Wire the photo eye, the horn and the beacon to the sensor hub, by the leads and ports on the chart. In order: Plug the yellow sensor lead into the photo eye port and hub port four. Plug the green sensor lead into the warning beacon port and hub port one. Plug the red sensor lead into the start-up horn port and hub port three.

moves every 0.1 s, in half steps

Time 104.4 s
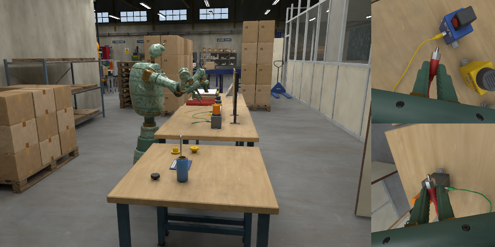C514 R526581753553585498415553504013e492567818 L554591950531591529568501426013e483589930

R499540552488478502500 L490522492500514500500
R497552568484474504500 L488528488500518500500e480534518
R497558576482470504500 L486530488500518500500e478536524
R497560578482468504500 L486530488498520500500
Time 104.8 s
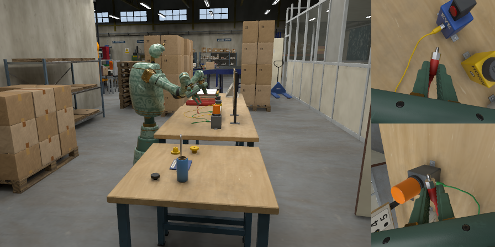C514 R526591766551586497415550482013e490579831 L552597948534591526559501419013e479595933

R497560578482468504500 L486528486498520500500
R497560578484468506500e455570559 L488528486500520498500
R499558580484468506500e447570553 L490528486500520498500
R503552580482468504500 L490526486500520500500
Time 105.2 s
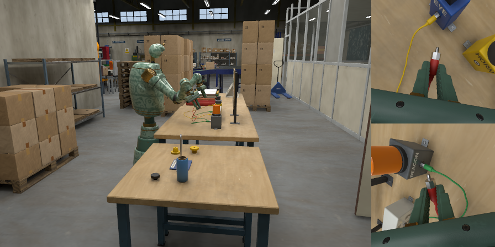C514 R526604783548588497421542457013e481594843 L549603945538590520546500411013e474601936

R505546582482468502500 L490524486500520500500
R507542584484468504500 L492522486500520500500
R511536588486468506500 L494524486500520500500
R515530590486468508500 L494526482498520500500
